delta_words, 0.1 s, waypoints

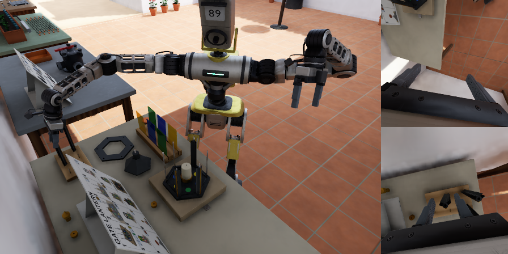R -603 711 815, -23 96 -18, -62 0 78, 46. L 387 470 723, -9 92 -38, 83 28 48, 110. Base. Camera 873, -1 62 79, 100 1 0

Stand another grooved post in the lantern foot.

R left 1 down 21 tipaway 0 L right 0 tipaway 0 B500500500
